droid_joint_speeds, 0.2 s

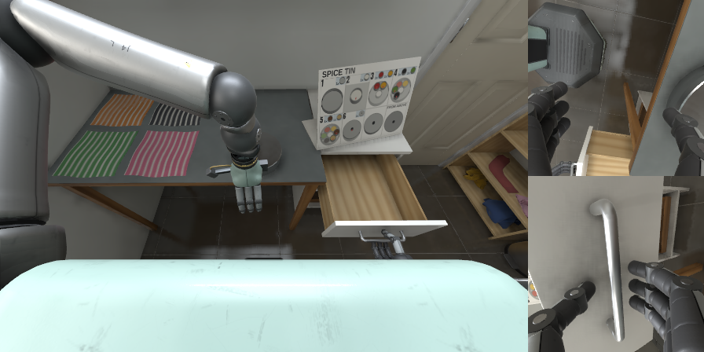R joints 3 77 -109 106 81 -9 -118, 267 -449 682, 88 1 -47, -47 -1 -88, 38, tips 0 -33 146, 23 22 146, 0 22 147, -23 22 146. L joints 112 18 -106 127 -71 12 24, 369 43 901, -1 1 -100, 99 11 -1, 109, tips 0 65 145, 23 -62 147, 0 -62 147, -23 -62 146. Torso joints 663. Base. Head 0 58. Camera 121 -2 1376, 53 0 -85, 0 -100 0

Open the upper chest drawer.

[-0.13, 0.08, -0.06, 0.15, 0.18, 0.10, -0.09, 0.66, 0.000, 0.006, 0.002, 0.000, 0.000, 0.000, 0.000, 0.000, 0.000, 0.000, 0.000, 0.000, 0.00, 0.00, 0.00, 0.01, 0.00, 0.00, 0.01, 0.25, 0.000, -0.016, 0.004, 0.000, 0.033, 0.002, 0.000, 0.034, 0.002, 0.000, 0.038, 0.002, 0.000, 0.000, 0.000, 0.00, 0.00, 0.00]
